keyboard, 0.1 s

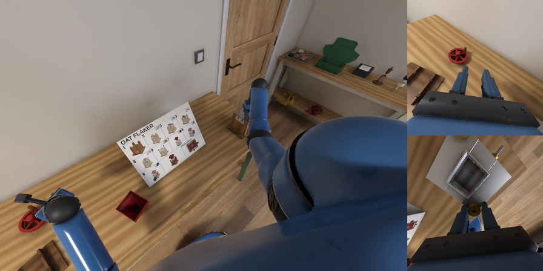R 273 663 670, 0 100 0, 100 0 3, 31. L -582 618 178, -77 57 27, 33 0 94, 33. Base. Camera 832, 0 78 63, 100 0 0

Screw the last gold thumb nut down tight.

R> q11
